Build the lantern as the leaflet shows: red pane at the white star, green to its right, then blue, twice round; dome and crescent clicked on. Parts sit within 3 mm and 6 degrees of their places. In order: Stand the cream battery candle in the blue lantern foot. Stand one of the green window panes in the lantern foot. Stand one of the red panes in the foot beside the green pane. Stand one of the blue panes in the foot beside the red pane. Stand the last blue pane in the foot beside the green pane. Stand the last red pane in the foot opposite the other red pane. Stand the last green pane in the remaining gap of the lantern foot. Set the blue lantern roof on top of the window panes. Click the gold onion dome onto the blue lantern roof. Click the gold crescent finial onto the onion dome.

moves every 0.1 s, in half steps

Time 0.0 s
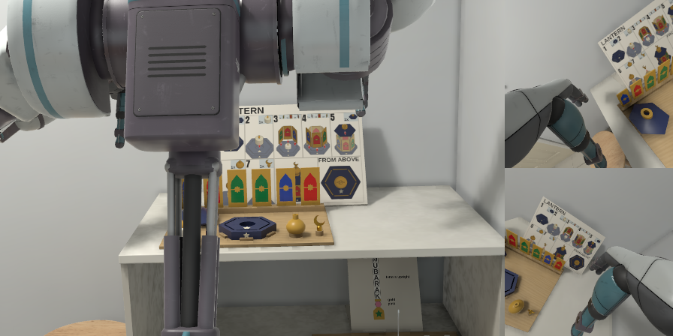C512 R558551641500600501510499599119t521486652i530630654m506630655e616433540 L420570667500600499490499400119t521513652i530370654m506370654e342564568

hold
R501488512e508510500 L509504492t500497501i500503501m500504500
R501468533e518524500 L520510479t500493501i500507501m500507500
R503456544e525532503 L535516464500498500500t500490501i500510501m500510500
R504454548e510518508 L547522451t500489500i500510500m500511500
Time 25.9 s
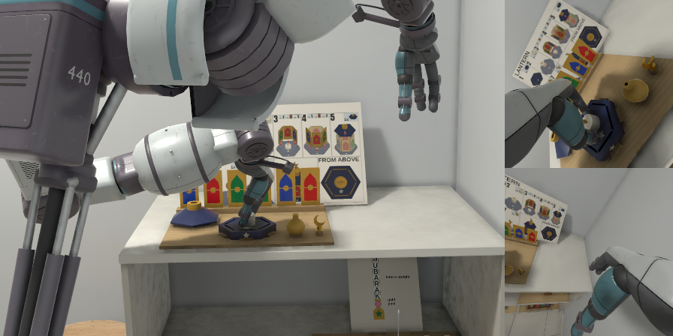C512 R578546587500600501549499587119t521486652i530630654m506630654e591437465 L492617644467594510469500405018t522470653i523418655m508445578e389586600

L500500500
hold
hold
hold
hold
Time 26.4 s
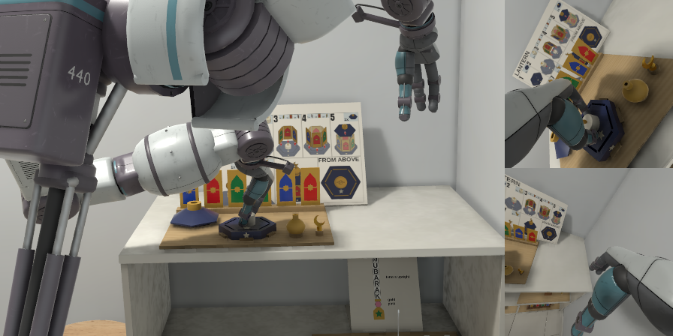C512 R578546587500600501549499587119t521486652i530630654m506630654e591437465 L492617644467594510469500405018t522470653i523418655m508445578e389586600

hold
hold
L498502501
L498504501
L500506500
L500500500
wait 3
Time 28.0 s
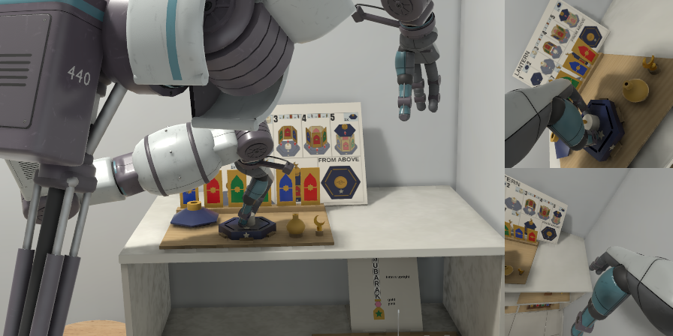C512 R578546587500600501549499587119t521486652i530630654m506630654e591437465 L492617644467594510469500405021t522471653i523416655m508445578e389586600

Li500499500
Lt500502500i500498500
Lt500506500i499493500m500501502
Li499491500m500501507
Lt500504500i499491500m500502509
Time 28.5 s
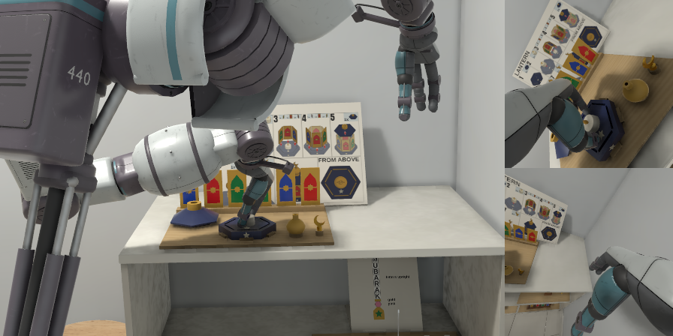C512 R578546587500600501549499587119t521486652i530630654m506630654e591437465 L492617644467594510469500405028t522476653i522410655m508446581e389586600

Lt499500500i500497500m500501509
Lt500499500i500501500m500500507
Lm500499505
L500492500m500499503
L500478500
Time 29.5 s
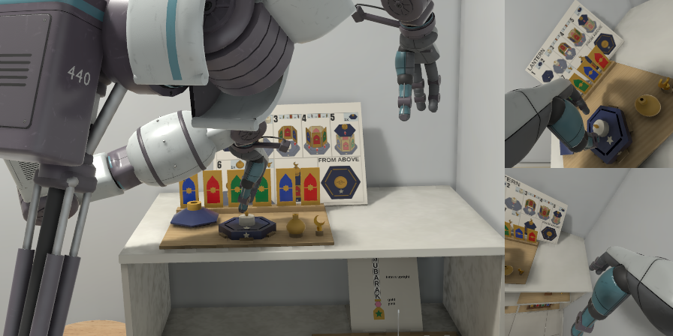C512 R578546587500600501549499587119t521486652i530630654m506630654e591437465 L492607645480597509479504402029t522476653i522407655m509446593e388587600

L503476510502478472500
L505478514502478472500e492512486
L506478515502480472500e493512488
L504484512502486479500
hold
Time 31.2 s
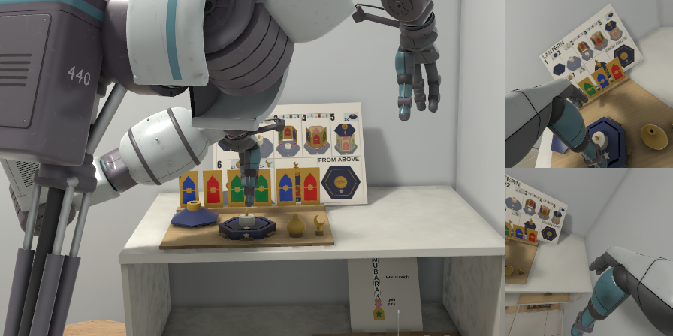C512 R578546587500600501549499587119t521486652i530630654m506630654e591437465 L494602648500600508497508400119t521514652i530370653m506372655e386590596

L498488504t500496501i500509501m500508500
L497470510t500493502i500511501m500511500
L494456529t500491501i500511500m500510500
L489456553t500489501i500510500m500510500
L483460579t500489500i500510500m500511500
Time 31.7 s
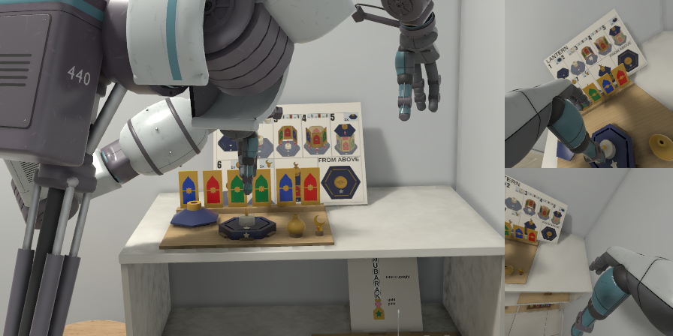C512 R578546587500600501549499587119t521486652i530630654m506630654e591436465 L493595653501600508497508400097t522503654i530386655m506386655e387587599

L479462594t500490500i500510500m500511500e495462534
L480466601502498499500t500490500i500511500m500511500e495460534
L479472604t500490500i500511500m500511500
L482486597t500491500i500511500m500511500
L482494587t500491500i500511500m500511500
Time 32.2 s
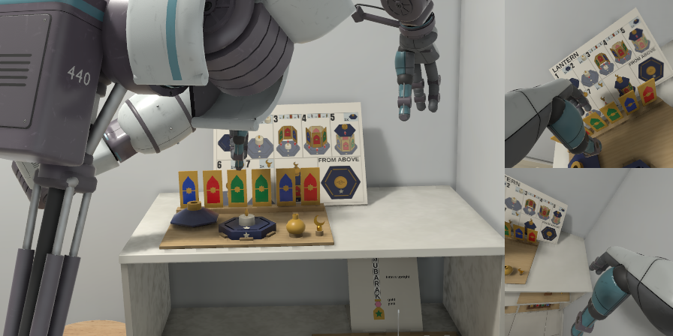C512 R578546587500600501549499587119t521486652i530630654m506630654e591437465 L487588678500600508498508400064t522488654i530403655m506404655e387578607

L487510564t500491500i500511500m500511500
L491522541503500500500t500490500i500511500m500511500
L495524521t500490500i500511500m500507500
Lt500490500i500506500m500506500
Lt500489500i500505500m500504500
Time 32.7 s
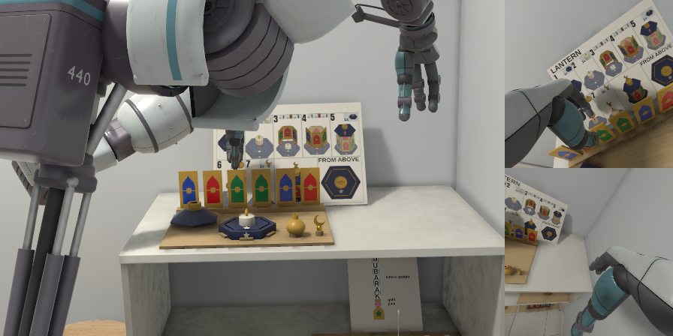C512 R578546587500600501549499587119t521486652i530630654m506630654e591437465 L485591688500600509498509400034t522473654i530419655m506418655e386577608

Lt500496499m500501499
Lt500496499i500506499m500503499
Lt500498500i500502500m500503500
Lt500496500
Lt500495500
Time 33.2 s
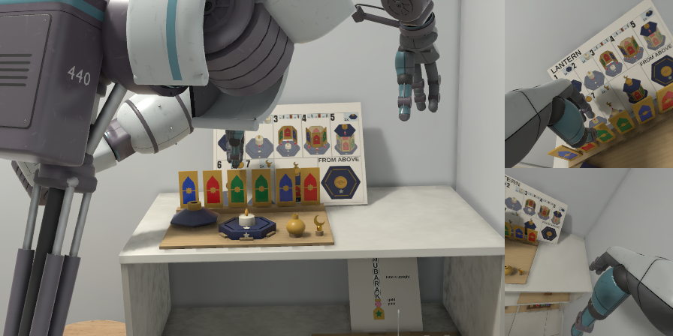C512 R578546587500600501549499587119t521486652i530630654m506630654e591437465 L485591688500600509498509400022t522466653i530423655m506423655e386577607

Lt500499500i500501500
Lt500495499i500504499m500502499
Lt499498500i500500499m500501500
Lt500498500i500501500m500501500
Lt500499500i500498500m500499500
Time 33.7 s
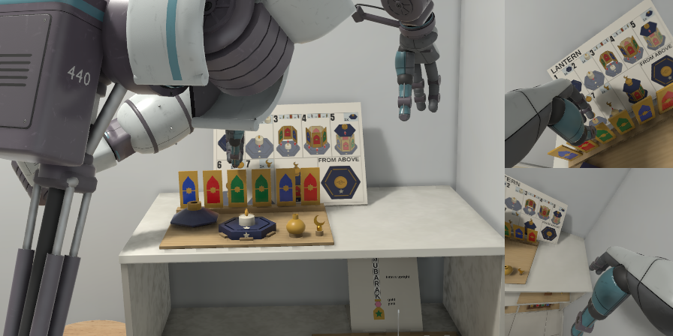C512 R578546587500600501549499587119t521486652i530630654m506630654e591437465 L485591688500600509498509400017t522461653i530424654m506423654e386577607

hold
Li500499500
L502510499
L503522498
L503532498
L503532500498502501500t500501500e494506495
L501530502t500497500i500503500m500504500e494504495
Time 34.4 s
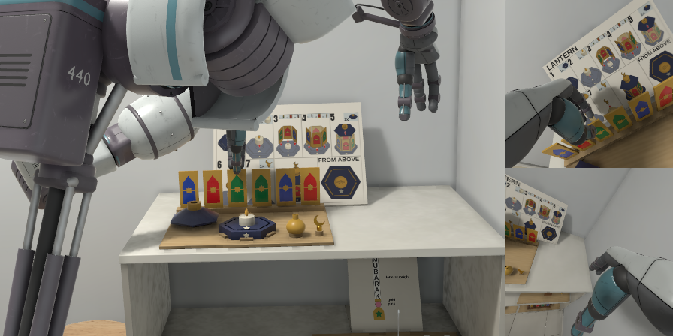C512 R578546587500600501549499587119t521486652i530630654m506630654e591437465 L485595688500600509497509400017t522461653i530424654m506423654e386579606

L498526501t500496500i500504500e494504495
L500518500i500504500m500505500
Lt500497500i500505500m500505500
Lt500497500i500505500m500505500
Lt499497500i500505500m500505500
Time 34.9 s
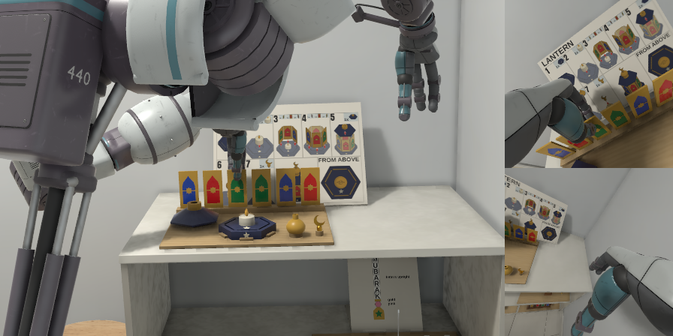C512 R578546587500600501549499587119t521486652i530630654m506630654e591436465 L485600688500600508497508400005t522456653i530430655m506430654e385579605

Lt499497500i500505500m500505500
Lt500496500i500504500
Lt500497499i500502499m500500499
Lt501491497i500504497m500501498
Lt502486495i500508496m500503497
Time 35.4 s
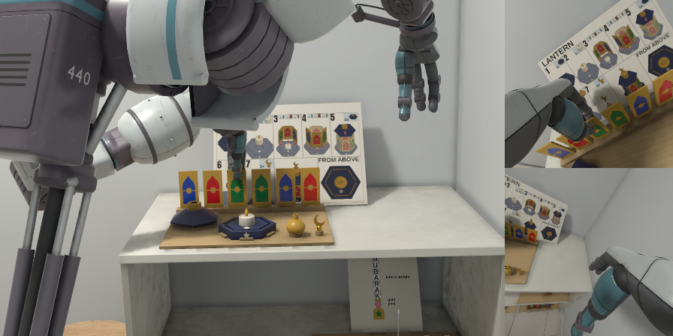C512 R578546587500600501549499587119t521486652i530630654m506630654e591436465 L485600688500600508497508400001t522454653i530433654m506433654e385579605

L499486498t501488496m500504498
L500466497t501488496m500505498
L499454486502494499500
L499460468499484498500
L498470460500474500500
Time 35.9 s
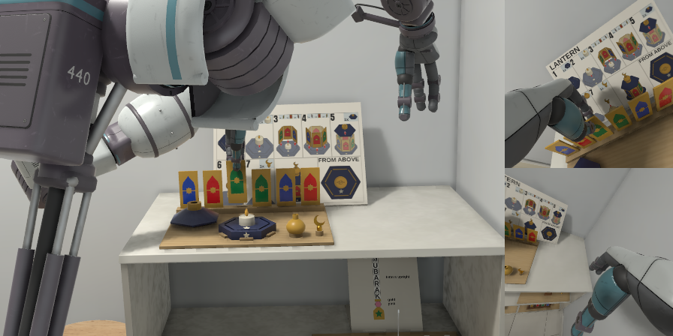C512 R578546587500600501549499587119t521486652i530630654m506630654e591436465 L485593685500600508501508400000t522453653i530433654m505433654e387579606

L498478460500466500500
L496486461500460500500e538508497
L495492459498458501500
L495494469500466503500
L496496478500478503500
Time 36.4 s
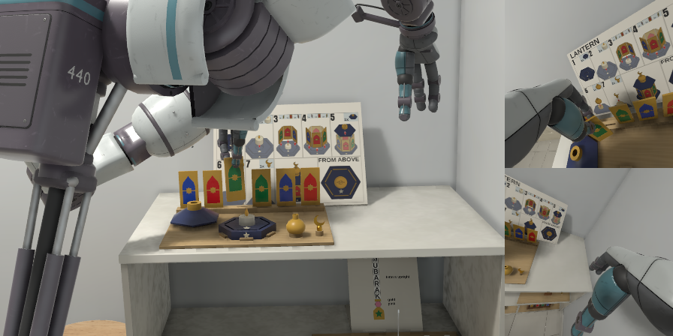C512 R578546587500600501549499587119t521486652i530630654m506630654e591436465 L484589676499600508530508405000t522453653i530433654m505433654e395581605

L496498488498486501500e509494506
L499498488500490500500e493478517
L497498490500490500500e482458530
L509494489500492500500e468418555
L505496489500490500500e453372579
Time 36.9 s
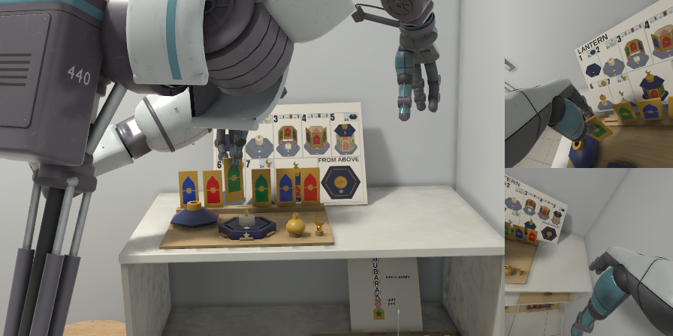C512 R578546587500600501549499587119t521486652i530630654m506630654e591436465 L485588672497600509541509409000t522453653i530433654m505433654e393573611

L489502488498484501500e451360575
L480506483496478501500e467378556
L484502477494476499500e486384545
L488500474496474498500e499382543
L489500471496468498500e511376539
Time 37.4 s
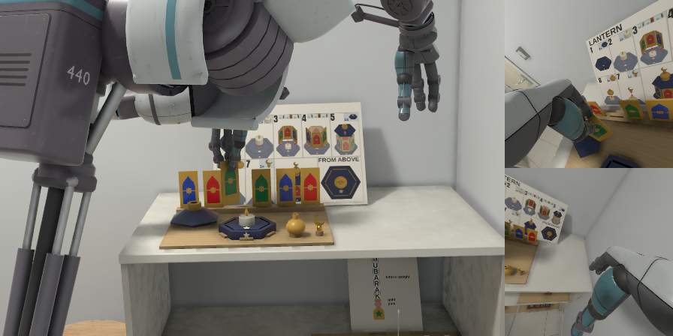C512 R578546587500600501549499587119t521486652i530630654m506630654e591436465 L482589667495600508557509418000t522453653i530433654m505433654e386541626

L487502465497464500500e522382531
L486496463497462500500e531390522
L488498459497460500500e535406517
L489504458497462500500e535426511
L495508456497468502500e537446507
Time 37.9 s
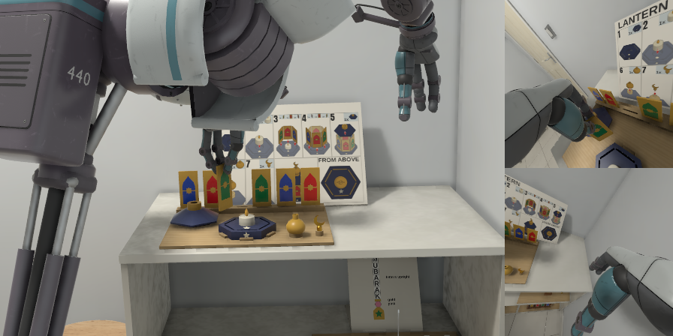C512 R578546587500600501549499587119t521486652i530630654m506630654e591437465 L478589657494600506580508441000t522453653i530433654m505433654e392516631

L510514463497480502500e540460503
L520520470e538472502
L517516483e526482501
hold
hold
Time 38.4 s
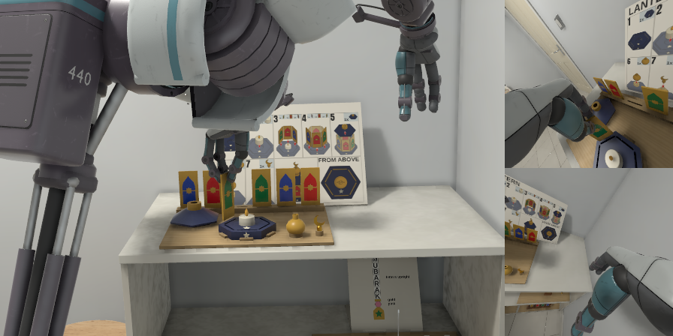C512 R578546587500600501549499587119t521486652i530630654m506630654e591437465 L481593651493600505585509448000t522453653i530433654m505433654e399510632

hold
hold
L502500499
L504500499
hold
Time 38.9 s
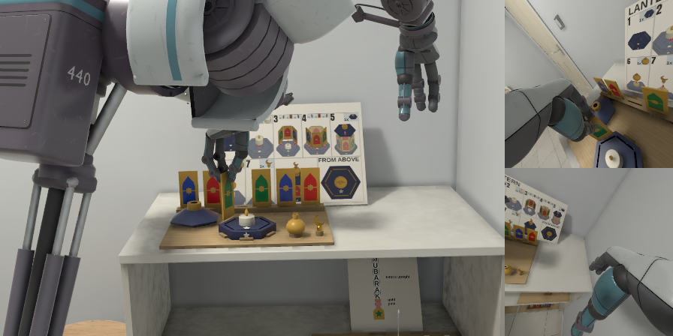C512 R578546587500600501549499587119t521486652i530630654m506630654e591437465 L481592651493600504585509448000t522453653i530433654m505433654e400510632

hold
hold
hold
L503504498499500498500e503494500
L508506497499502498500e507486500
L508506497497502500500e510482500
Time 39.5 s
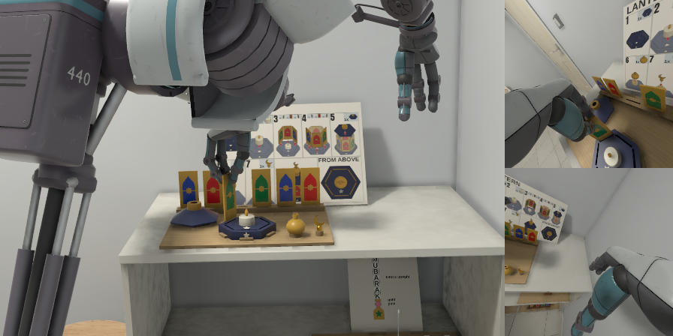C512 R578546587500600501549499587119t521486652i530630654m506630654e591437465 L482593651493600504585508448000t522453653i530433654m505433654e401509632

L504504499e510480500
L500508497e510482500
L500506500e507482500
L500508500e509484499
L500510500e507486500
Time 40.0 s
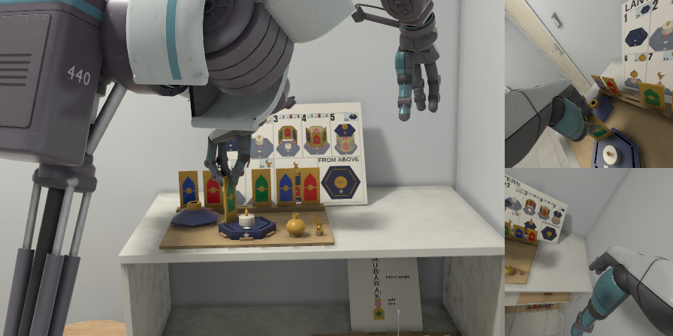C512 R578546587500600501549499587119t521486652i530630654m506630654e591436465 L483595651493600503585507447000t522453653i530433654m505433654e403504632

L500500500e500502500
hold
hold
hold
hold
hold
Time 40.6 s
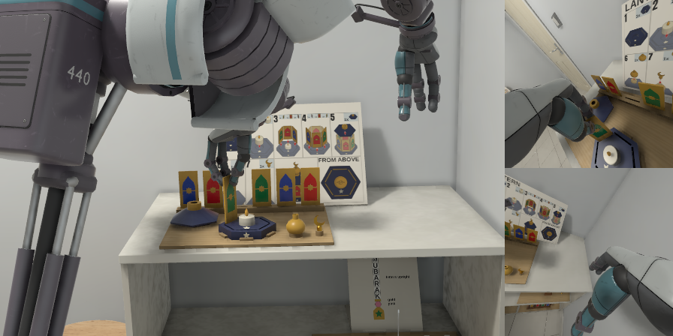C512 R578546587500600501549499587119t521486652i530630654m506630654e591436465 L482595651493600503585507447000t522453652i530433654m505433654e403504632

L502496499e503490500
L502492499e504480499
hold
L500496500
hold
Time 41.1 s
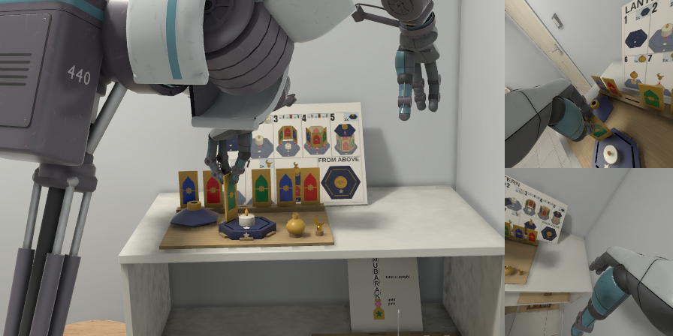C512 R578546587500600501549499587119t521486652i530630654m506630654e591436465 L483594650493600503585507447000t522453653i530433654m505433654e403502632

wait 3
L498500501
hold
L498500501
hold
hold
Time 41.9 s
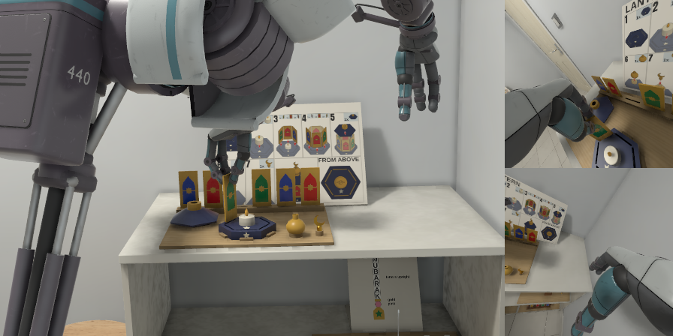C512 R578546587500600501549499587119t521486652i530630654m506630654e591436465 L482594651493600503585507447000t522453653i530433654m505433654e403502632

hold
L500500500500502500500
L500500500501502502500e512484499
L500502500e512478499
L502504499501500502500e516478498
L499508498e509488499
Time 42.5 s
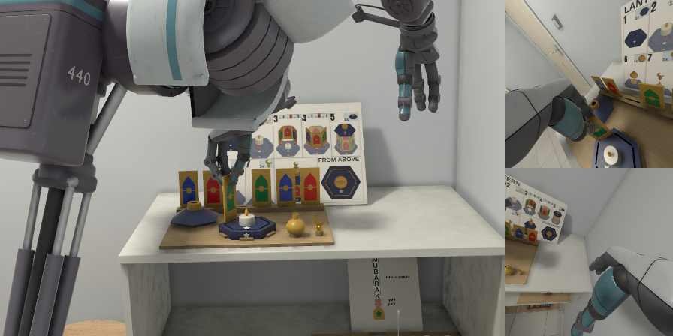C512 R578546587500600501549499587119t521486652i530630654m506630654e591437465 L482594651492600504584509446000t522453653i530433654m505433654e405499632

L500508500
L498510501
L500512500
L500510500
L502508499
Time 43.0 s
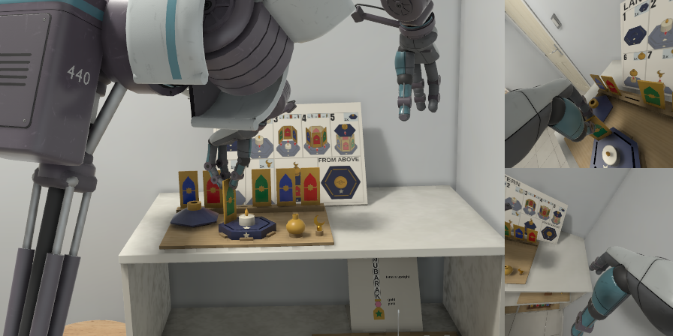C512 R578546587500600501549499587119t521486652i530630654m506630654e591436465 L482597651492600504584509446000t522453653i530433654m505433654e406499632

L500506500
L500504500
hold
hold
hold
L500500500500504500500
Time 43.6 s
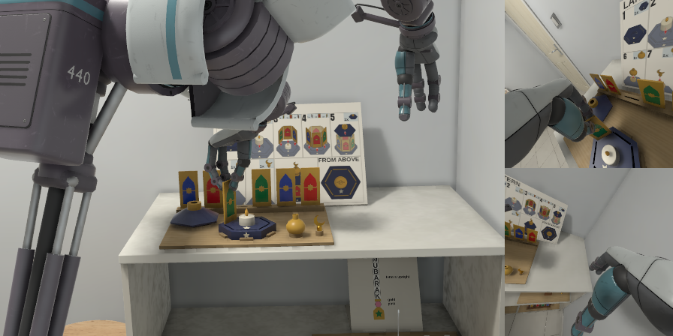C512 R578546587500600501549499587119t521486652i530630654m506630654e591436465 L482597651492600504584509446000t522453653i530433654m505433654e406500632

L500500500500508500500t501491497i499506498m501504499
Lt500497499i500502499m500501499
Lt500501500i501500500m500499500
L500500500i500499500
Lt500501500i500499500m500499500
Li500499500m500499500
Lt500502500i500498500m500498500
hold
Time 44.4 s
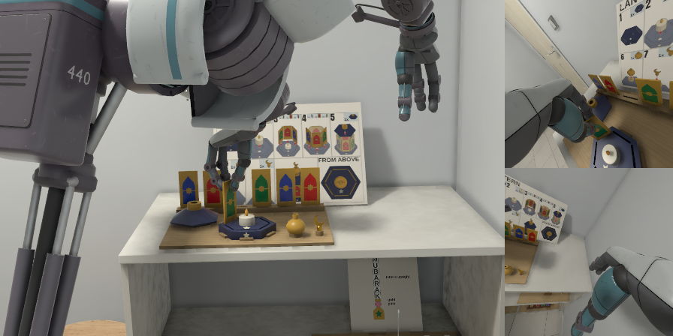C512 R578546587500600501549499587119t521486652i530630654m506630654e591436465 L482597651492600504582509444004t522455653i530431654m506431654e405499632

Lt500501500
Li500498500m500497500
hold
Li500498500
hold
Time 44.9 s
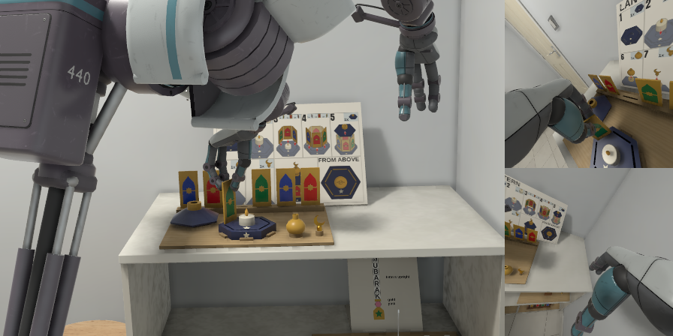C512 R578546587500600501549499587119t521486652i530630654m506630654e591436465 L482597651492600504582509444008t522456653i530428654m506428654e405499632

hold
Lt500503500i500497500m500497500
hold
hold
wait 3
L500480500t500503500i500497500m500497500
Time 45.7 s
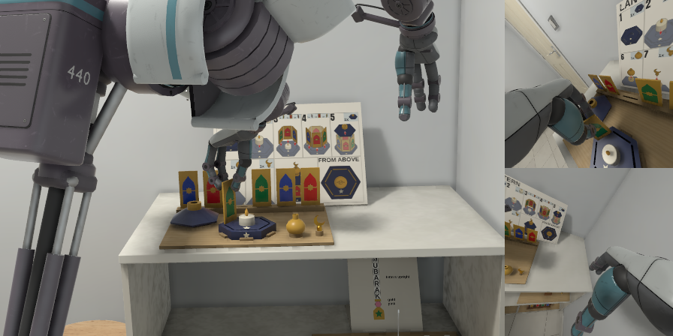C512 R578546587500600501549499587119t521486652i530630654m506630654e591436465 L482597651492600504582509444014t521459653i530425654m506424654e405499632

L500462500500502500500
L498446507500510500500e486462498
L493450517500518500500
L489464533500528500500
L484484546500534500500t500499500i499501500m500501500
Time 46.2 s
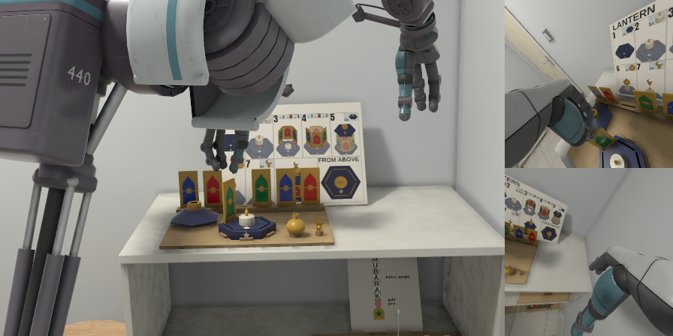C512 R578546587500600501549499587119t521486652i530630654m506630654e591436465 L481587654493600505575509434020t521462653i530422654m506422654e400492631

L482496553500538500500t500498500
L481500556500540500500t501494499i500503499m500502499e448484496
L483500555500540497500t500501500i501500500m501500500e446484494
L483500555500538497500t500496499i500503499m500501499
L483500555500538497500t500502501i500499501m500500501
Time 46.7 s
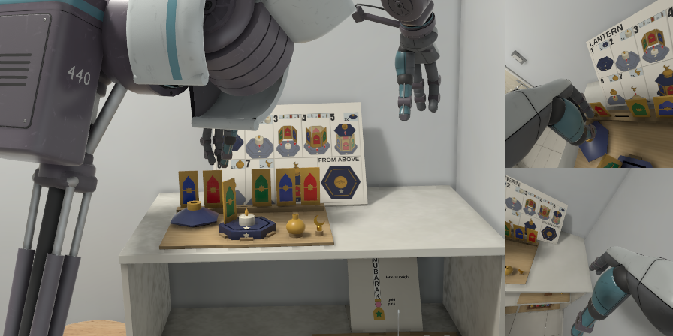C512 R578546587500600501549499587119t521486652i530630654m506630654e591436465 L476586669495600507546508412014t521459652i530425654m506423654e387488630

L481502556502540499500t500499500i499500500
L481500556502540499500t501495499i500503499m500502500
L481500556500540497500t500501500i500499500m500501500e443498490
L483502555500538497500i500499501m500499500e445498488
L483508552500538497500m500499500e447504489
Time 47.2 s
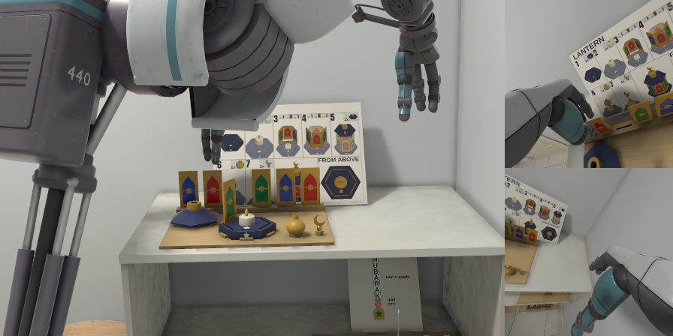C512 R578546587500600501549499587119t521486652i530630654m506630654e591437465 L472587683498600508513508401015t522459653i530423655m506423654e373488627

L488516541500536497500t500502501
L489530525500530497500e461528494
L495522514502518499500e472526496
hold
hold
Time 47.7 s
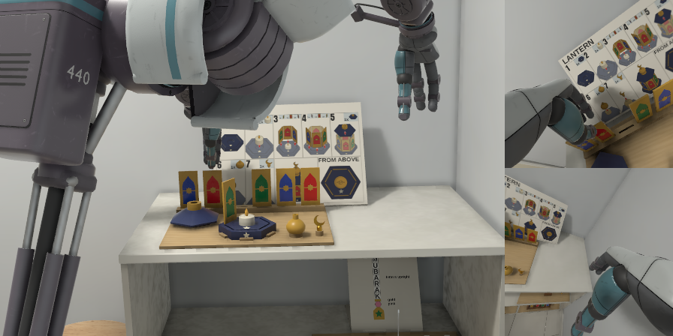C512 R578546587500600501549499587119t521486652i530630654m506630654e591436465 L470590688500600509495509400017t521461653i530424655m506423654e366492626

hold
hold
hold
L498512504500500497500
L498524507500498497500
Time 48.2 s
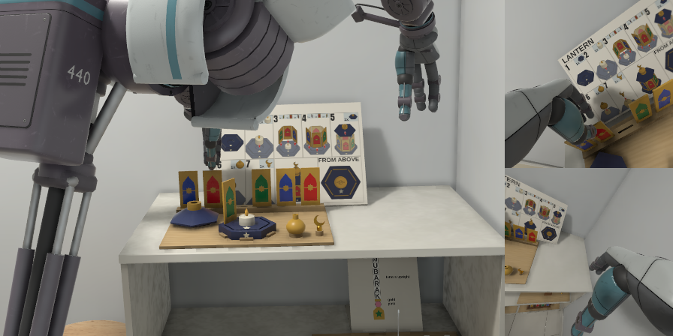C512 R578546587500600501549499587119t521486652i530630654m506630654e591436465 L470592689501600509496509400017t521461653i530424655m506423654e366493626

L499534506
L502532503t500498500i500502500m500501500
L500530500t500494500i500506500m500504500e511512505
L500522500e507504502
L500510500t500495500i500506500m500504500
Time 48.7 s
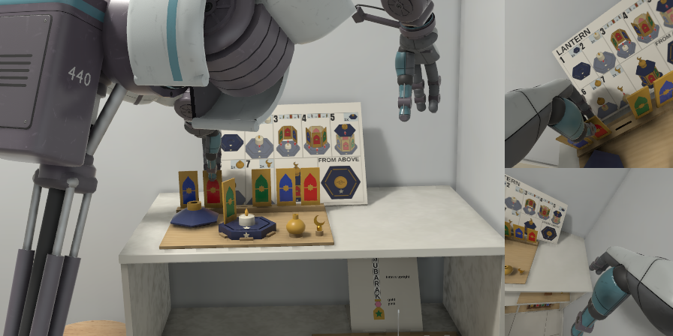C512 R578546587500600501549499587119t521486652i530630654m506630654e591437465 L470599689501600509497509400007t522456653i530429655m506427654e368497627

Lt500495500i500506500m500505500
Lt500495500i500506500
Lt500497500i500503499m500505500
Lt500500499i500501499m500505500
Lt500495499i500505499m500500499
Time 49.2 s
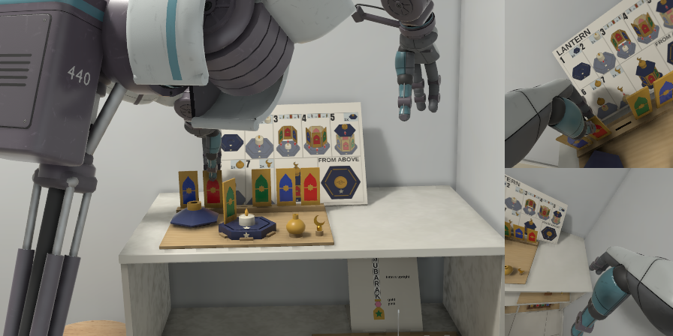C512 R578546587500600501549499587119t521486652i530630654m506630654e591437465 L470599689501600509497509400001t522454654i530432655m506433655e368497627

Lt501489497i500509498m500501499
Lt501484495i500512496m500502498
L500498500t501483494i499512495m500504498
L500482500
L501462494
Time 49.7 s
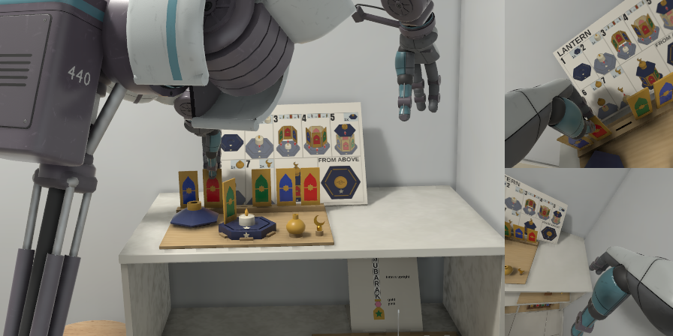C512 R578546587500600501549499587119t521486652i530630654m506630654e591437465 L470597689501600509497509400000t521452653i529433655m505432654e367496627

L502450472t502485495
L503454443e485476493
L525466425e507478500
L552478418e537480507
L577488422498498501500e568488515
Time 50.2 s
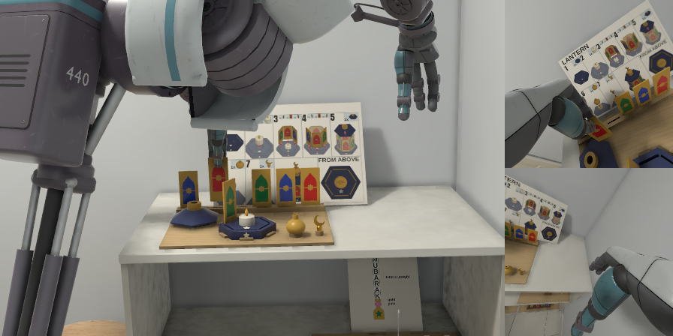C512 R578546587500600501549499587119t521486652i530630654m506630654e591437465 L475588676502600509497509401000t521452653i529433655m505431654e367491626

L584500429e582492517
L576510438
L560510444500500503500
L536516451
L518520460
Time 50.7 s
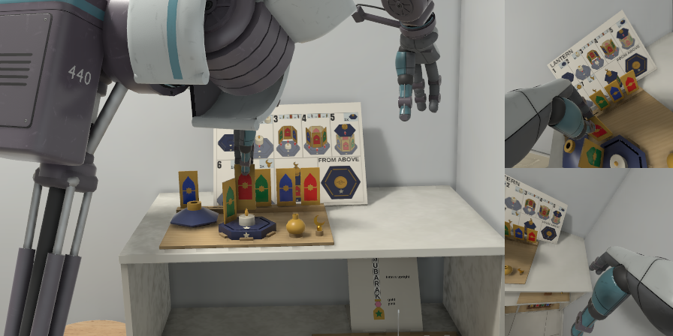C512 R578546587500600501549499587119t521486652i530630654m506630654e591436465 L492590659500600509498509400000t521452653i529433655m505431654e384492630

L506514478
hold
hold
L500500500
Le500494500
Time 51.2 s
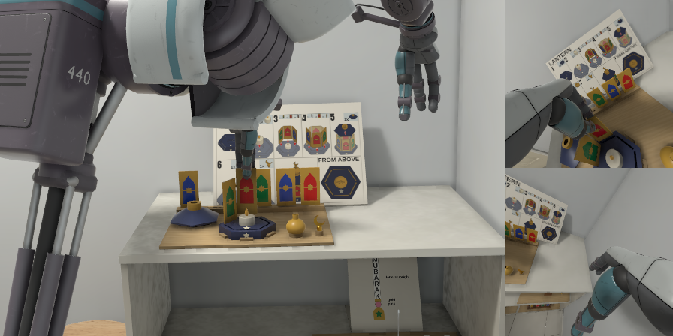C512 R578546587500600501549499587119t521486652i530630654m506630654e591436465 L493592657500600509498509400000t521452653i529433655m505431654e385493630

hold
hold
L499502498
L499506496502496499500
L501508494503494498500
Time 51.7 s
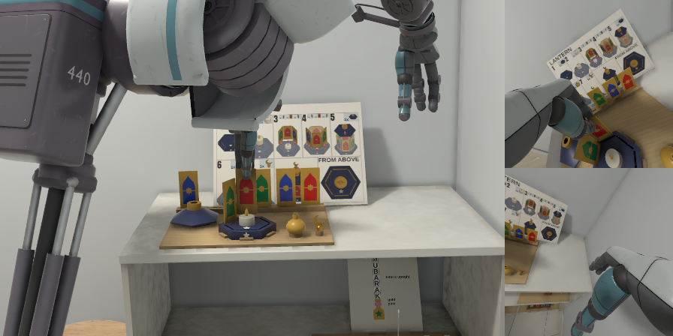C512 R578546587500600501549499587119t521486652i530630654m506630654e591437465 L493592657500600509499509400000t521452653i529433655m505431654e386493630

L501508494503494498500
L501508494
L500508497500498500500
L500510500
L498510501
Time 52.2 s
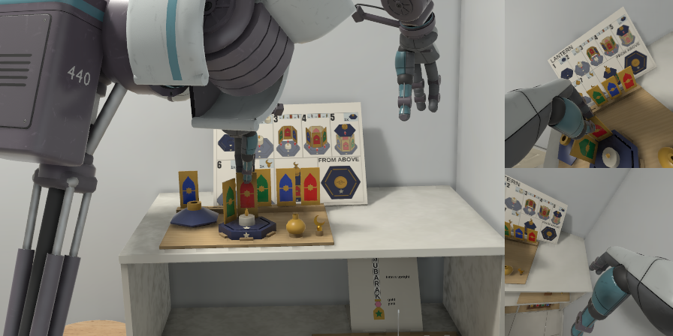C512 R578546587500600501549499587119t521486652i530630654m506630654e591437465 L493594656501599510502510401000t521452653i529433655m505431654e387494631

L500512500
L500510500
L500512500
L500512500e503500500
L500510500
